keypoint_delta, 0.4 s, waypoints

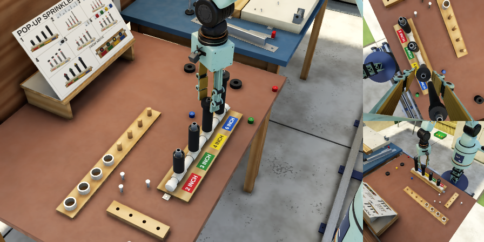R 95 914 1062, 0 100 0, -52 0 85, 60. Camera 1109, 0 69 72, 100 0 0

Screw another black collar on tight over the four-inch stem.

R500500500492500513508500487
